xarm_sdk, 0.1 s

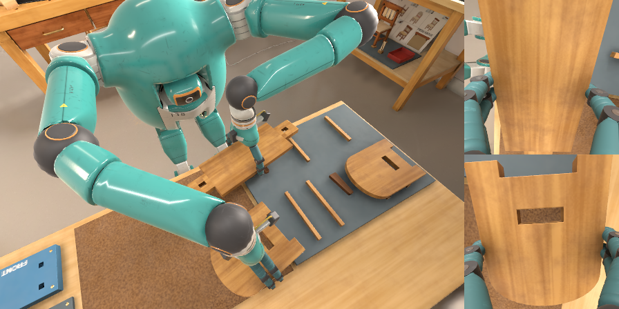R 624 -34 866, -3 17 -99, 98 17 0, 126, tips 0 -81 141, 12 82 141, -12 82 141. L 388 78 871, 1 0 -100, 99 17 1, 114, tips 0 65 147, 12 -66 147, -12 -65 147. Base. Camera 748 -95 1445, -54 20 -81, 44 89 -8
right.set_servo_cartesian([623.9, -33.8, 865.8, -179.8, -9.8, 99.9])
right.set_gripper_position(850)
right.move_thumb(0.0, -81.1, 141.3)
right.move_index(11.5, 81.7, 141.2)
right.move_middle(-11.5, 82.3, 140.8)
left.set_servo_cartesian([388.2, 78.2, 870.7, 179.6, -0.1, 99.9])
left.set_gripper_position(767)
left.move_thumb(0.0, 65.4, 146.5)
left.move_index(11.5, -65.5, 147.4)
left.move_middle(-11.5, -65.3, 147.5)
base.move(0.0, 0.0, 0.0)

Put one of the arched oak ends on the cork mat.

right.set_servo_cartesian([623.7, -33.2, 866.7, -179.8, -9.8, 99.9])
right.move_thumb(0.0, -49.3, 150.3)
right.move_index(11.5, 56.7, 149.0)
right.move_middle(-11.5, 53.9, 149.6)
left.set_servo_cartesian([388.1, 78.9, 871.9, 179.6, 0.0, 99.9])
left.set_gripper_position(668)
left.move_thumb(0.0, 29.9, 148.0)
left.move_index(11.5, -38.4, 150.6)
left.move_middle(-11.5, -38.2, 150.7)
base.move(3.0, -17.3, 0.5)
